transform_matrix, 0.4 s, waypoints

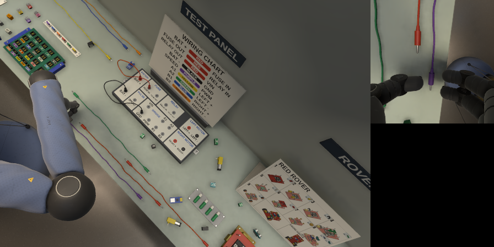R 519 -228 39, 0 0 -100, -97 -24 0, 28, tips 0 -26 159, 15 25 160, -15 25 160. Base. Camera 619 -747 1277, 28 17 -94, 83 -53 15
matrix: 0.243 -0.970 0.001 0.519 -0.970 -0.243 0.000 -0.228 0.000 -0.001 -1.000 0.039; gripper: 0.028; thumb: 0.000 -0.026 0.159; index: 0.015 0.025 0.160; middle: -0.015 0.025 0.160
base: 0.000 0.000 0.000

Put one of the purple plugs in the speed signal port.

matrix: 0.238 -0.971 -0.001 0.518 -0.971 -0.238 0.001 -0.226 -0.001 0.000 -1.000 0.020; gripper: 0.017; thumb: 0.000 -0.020 0.159; index: 0.015 0.020 0.160; middle: -0.015 0.020 0.160
